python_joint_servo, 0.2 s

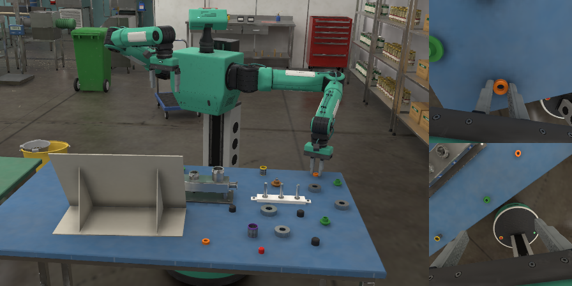R joints 117 2 -89 76 -64 98 -105, 541 105 1202, 0 0 -100, 0 -100 0, 110. L joints 90 117 -106 109 85 -74 -8, 259 684 857, 1 0 -100, 0 -100 0, 24. Torso joints 613. Base. Camera 2018 1211 1634, -81 -47 -34, -51 86 2
right.servo_j([2.036, 0.041, -1.562, 1.321, -1.124, 1.707, -1.828])
right.gripper.move(0.110)
left.servo_j([1.565, 2.044, -1.852, 1.898, 1.480, -1.289, -0.133])
left.gripper.move(0.024)
torso.move(0.613)
base.move(0.000, 0.000, 0.000)

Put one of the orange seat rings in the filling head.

right.servo_j([2.035, 0.042, -1.562, 1.323, -1.125, 1.706, -1.827])
left.servo_j([1.592, 2.044, -1.821, 1.921, 1.482, -1.347, -0.111])
left.gripper.move(0.009)
